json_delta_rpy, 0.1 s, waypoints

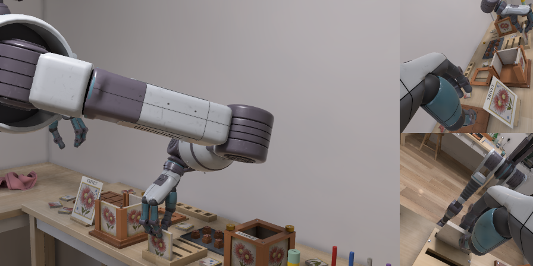R 451 -66 103, 0 0 -100, -100 -10 0, 6, tips 21 44 154, 34 70 155, 9 70 154. L 434 474 271, 13 -12 -98, -71 68 -17, 36, tips 22 -30 153, 34 -86 155, 9 -86 154. Base. Camera -369 -1225 652, 63 76 -18, 77 -64 2

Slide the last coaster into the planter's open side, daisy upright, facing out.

{"right": {"position": {"x": 0.1, "y": 0.0, "z": 3.1}, "grip": 0.00, "thumb": {"thumb_x": 5.0, "thumb_y": 37.0, "thumb_z": -16.3}, "index": {"index_x": -3.3, "index_y": -15.9, "index_z": -6.5}, "middle": {"middle_x": -1.1, "middle_y": -17.2, "middle_z": -8.0}}, "left": {"position": {"x": 0.9, "y": -0.3, "z": 1.3}, "rotation": {"roll": 0.0, "pitch": 0.0, "yaw": 0.2}, "grip": 0.31, "thumb": {"thumb_x": 0.1, "thumb_y": -0.1, "thumb_z": 0.2}, "index": {"index_x": 0.0, "index_y": 0.6, "index_z": 0.1}, "middle": {"middle_x": 0.0, "middle_y": -0.2, "middle_z": 0.1}}}
